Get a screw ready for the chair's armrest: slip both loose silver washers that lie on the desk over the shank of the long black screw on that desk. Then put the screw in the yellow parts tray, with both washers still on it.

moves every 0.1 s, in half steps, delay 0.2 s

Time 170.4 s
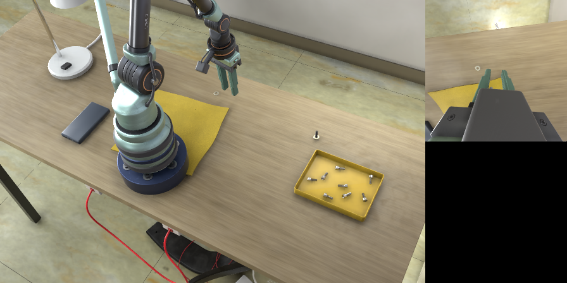C551 R486736482505600505573500432024

R486528511498492501500
R494514505
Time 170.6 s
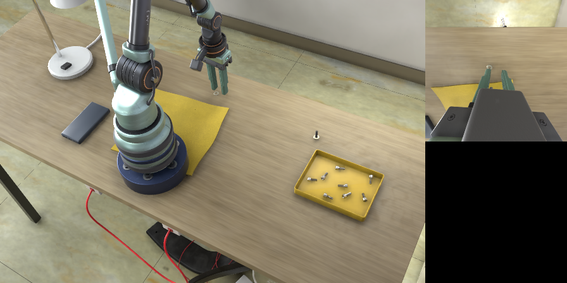C551 R478739486501600501580500440024

hold
hold
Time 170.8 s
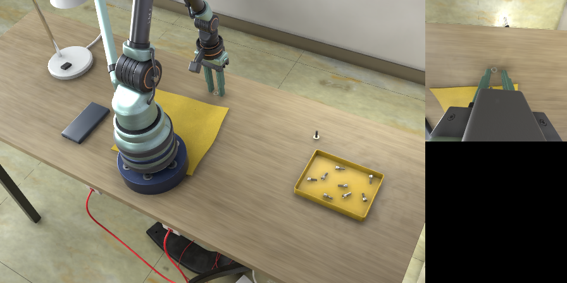C551 R475743488500600500583500444024

hold
R501502502500500500497
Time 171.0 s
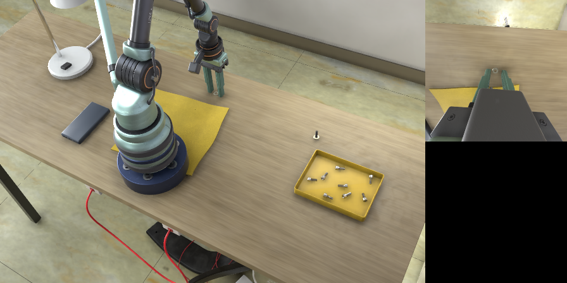C551 R475744489500600500583500444024

R501506504
R499508506500498500500
R500508503
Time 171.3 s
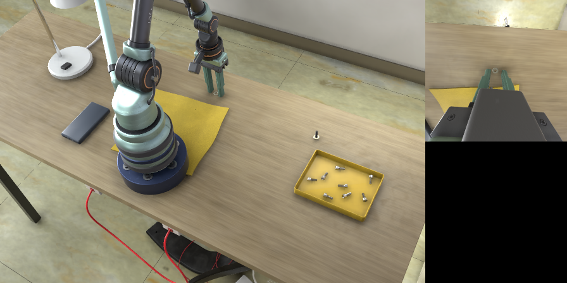C551 R475744489500600500583500444024

R501508502
R500500500
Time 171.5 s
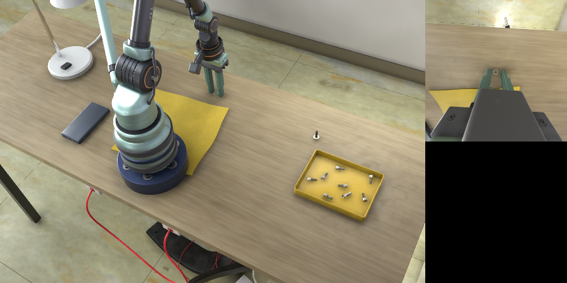C551 R475745489500600500583500445021

hold
hold
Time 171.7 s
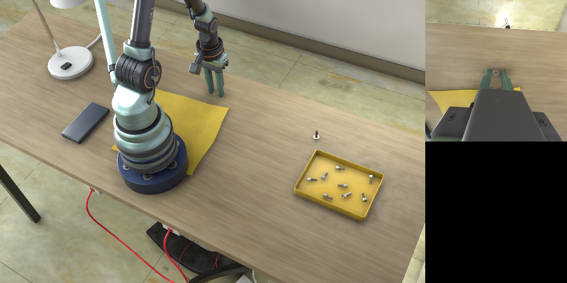C551 R475745489500600500584500445021

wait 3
R500500500500500500489
hold
hold
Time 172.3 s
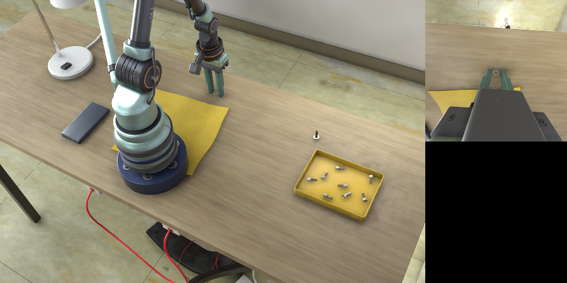C551 R475745489500600500584500445021

hold
hold
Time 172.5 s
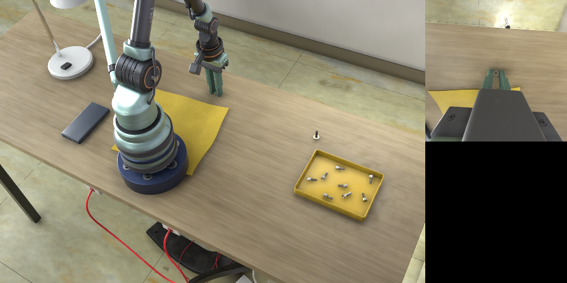C551 R475745489500600500584500445013

hold
R514480489500508500500
R534460476502516499500
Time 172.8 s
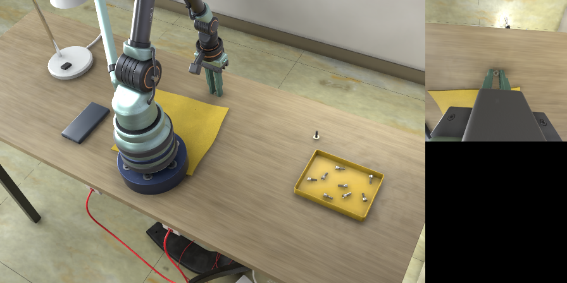C551 R475745489500600500584500445013

R562452459506528495500
R582456446513538490500
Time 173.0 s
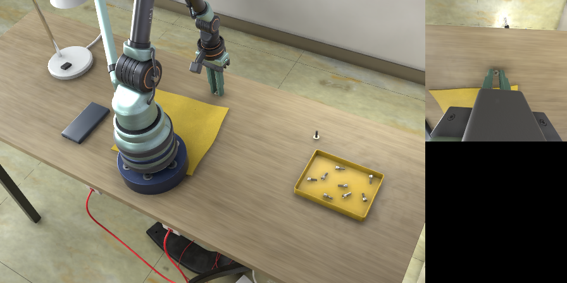C551 R477742488500600500581500442013

R594468436516544482500
R602484432517544479500
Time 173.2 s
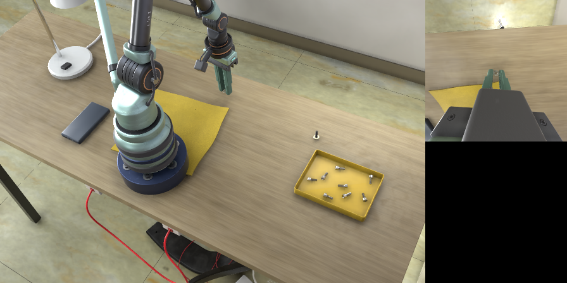C551 R485737483503600503574500433013

R605494427512544483500
R606498421506542488500
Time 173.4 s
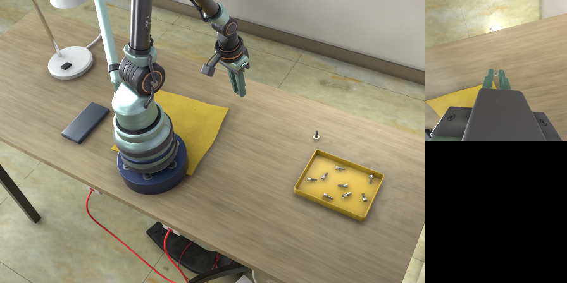C551 R495734476511599508562500422013

R605500420500538497500
R602502417496536508500
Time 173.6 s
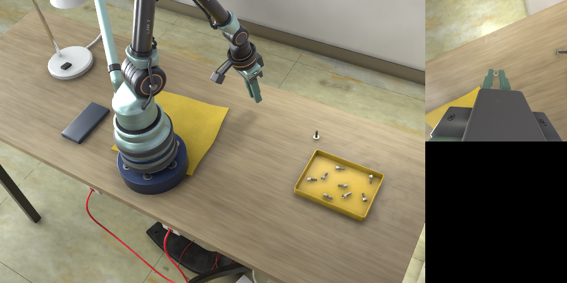C551 R505734469517598510549500413013

R600504416494532518500
R592506420493530521500
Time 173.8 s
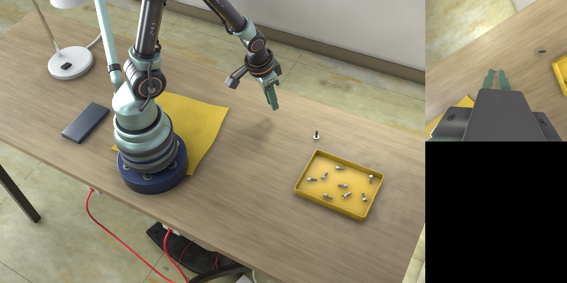C551 R516734461518598507536500407013

R579506432495524519500
R563506448497518515500
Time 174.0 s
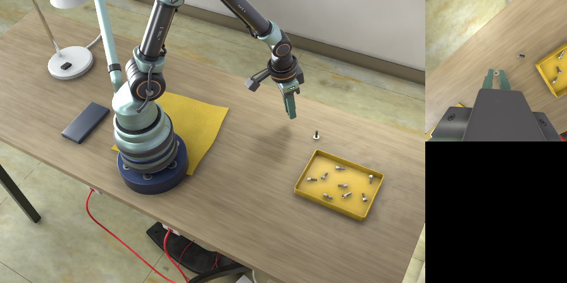C551 R527734453511599503525500403013

R543510464499512511500
R525514480499506506500
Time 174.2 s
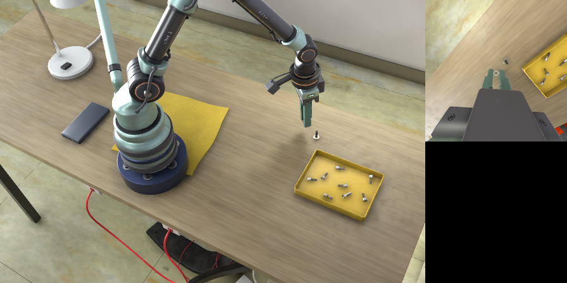C551 R534735446504600501517500401013

R511512491
R503506498500500500500
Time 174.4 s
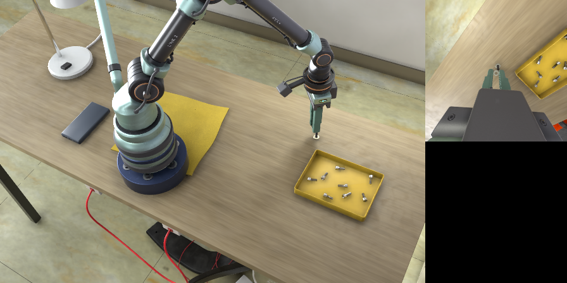C551 R538736443500600500513500401013

hold
hold
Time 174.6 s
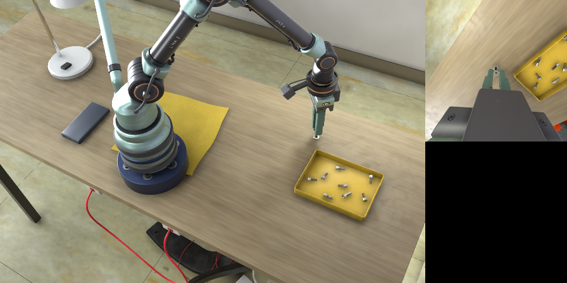C551 R539737442500600500513500401013

hold
R501504502
R501506502
R500508500
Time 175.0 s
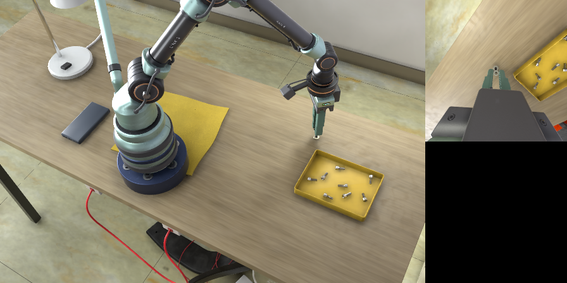C551 R539737442500600500513500401013

R500508500
R500510500
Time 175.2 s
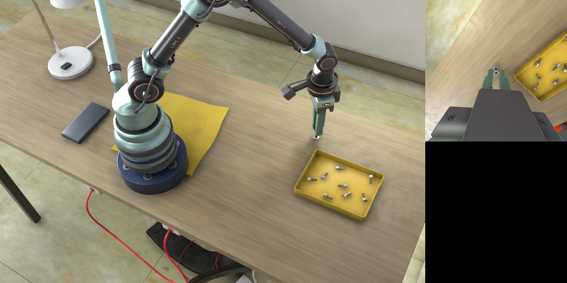C551 R539738442500600500513500401013

R500510500
R500508500
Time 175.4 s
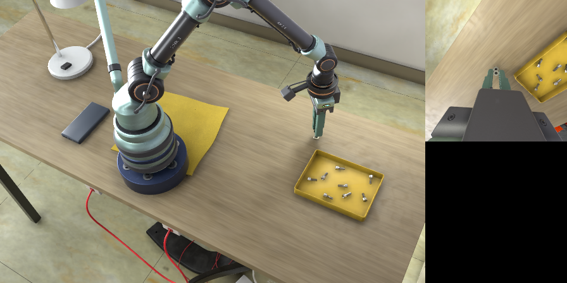C551 R539739442500600500513500401013

R500508500
R500510500
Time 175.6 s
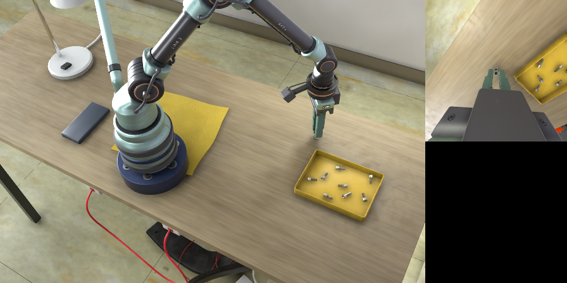C551 R539739442500600500513500401013

R500510500
R500510500
